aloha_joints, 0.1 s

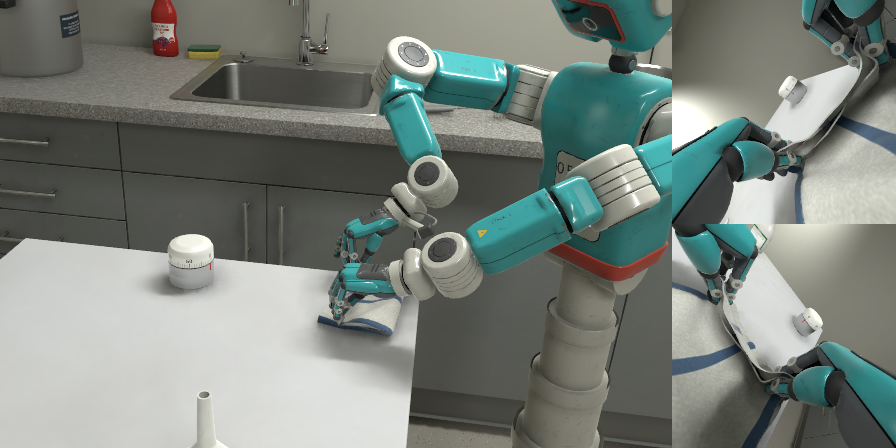R joints 111 28 -129 109 -136 74 -49, 417 -111 946, 25 1 -97, 83 -51 20, 0, tips 9 24 84, 14 31 82, 2 32 84, -8 28 80, -18 55 72. L joints 98 6 -136 53 50 16 66, 495 -42 947, 27 -36 -89, -55 71 -45, 0, tips 11 -27 83, 15 -34 83, 4 -32 84, -8 -28 81, -18 -30 72. Torso joints 380. Camera 996 592 1452, -55 -71 -43, -80 60 4
[1.718, 0.110, -2.370, 0.926, 0.870, 0.280, 1.157, 0.00, 0.011, -0.027, 0.083, 0.015, -0.034, 0.083, 0.004, -0.032, 0.084, -0.008, -0.028, 0.081, -0.018, -0.030, 0.072, 1.936, 0.485, -2.256, 1.896, -2.382, 1.283, -0.851, 0.00, 0.009, 0.024, 0.084, 0.014, 0.031, 0.082, 0.002, 0.032, 0.084, -0.008, 0.028, 0.080, -0.018, 0.055, 0.072, 0.380]

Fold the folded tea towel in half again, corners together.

[1.718, 0.110, -2.371, 0.925, 0.869, 0.282, 1.158, 0.00, 0.011, -0.047, 0.075, 0.012, -0.021, 0.078, 0.003, -0.024, 0.080, -0.008, -0.028, 0.081, -0.018, -0.030, 0.072, 1.936, 0.483, -2.254, 1.893, -2.380, 1.283, -0.853, 0.00, 0.012, 0.045, 0.076, 0.012, 0.021, 0.078, 0.003, 0.024, 0.080, -0.008, 0.028, 0.080, -0.018, 0.056, 0.072, 0.380]
